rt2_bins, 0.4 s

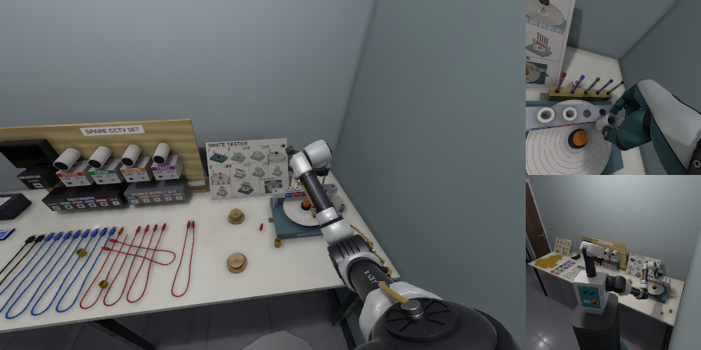R 526 -510 219, -1 0 -100, 59 -81 -1, 10, tips 15 30 124, 15 66 125, 6 45 62, -10 43 56, -22 42 51. Base. Camera 71 -44 738, 70 -35 -62, -45 -89 0

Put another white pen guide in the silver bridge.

0 144 127 120 128 128 137 255 128 128 128 128 128 128 128 128 128 128 128 128 128 128 128 128 128 128
